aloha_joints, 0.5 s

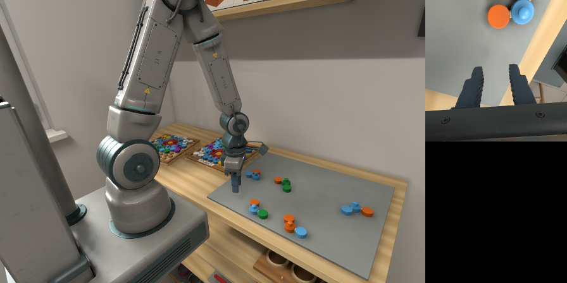R joints 6 23 -8 143 14 16 37, 359 -68 77, 0 1 -100, -89 -45 0, 32. Torso joints 541. Base. Camera -123 -471 524, 63 66 -41, 69 -72 -9
[0.097, 0.394, -0.146, 2.489, 0.238, 0.273, 0.645, 0.29, 0.541, 0.000, 0.000, 0.000]

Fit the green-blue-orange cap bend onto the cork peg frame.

[0.316, 0.475, -0.152, 2.438, 0.285, 0.244, 0.552, 0.29, 0.541, 0.000, 0.000, 0.000]
